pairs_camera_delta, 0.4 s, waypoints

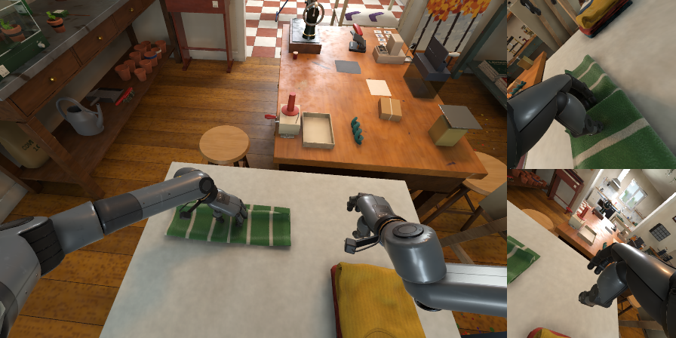R 262 132 604, 3 48 88, 11 -87 47, 50, tips 17 14 124, 27 80 125, 6 80 124, -16 80 121. L -78 175 793, 0 62 78, -99 -9 7, 38, tips 16 -17 124, 26 -73 125, 6 -71 124, -14 -68 121. Base. Head 0 52. Camera 1493, 0 -62 -79

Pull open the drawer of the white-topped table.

R: position x=+0 y=-1 z=+1 grip=-1 thumb thumb_x=+0 thumb_y=+0 thumb_z=+0 index index_x=+0 index_y=+1 index_z=-1 middle middle_x=+0 middle_y=+0 middle_z=+0 ring ring_x=+0 ring_y=+0 ring_z=+0 | L: position x=-2 y=+2 z=+3 rotation rx=-0.1 ry=-0.3 rz=+0.2 grip=-14 thumb thumb_x=+1 thumb_y=-8 thumb_z=+0 index index_x=+0 index_y=+7 index_z=+0 middle middle_x=+0 middle_y=+6 middle_z=+0 ring ring_x=+0 ring_y=+8 ring_z=+0 | head pan=+0.1 tilt=+0.0
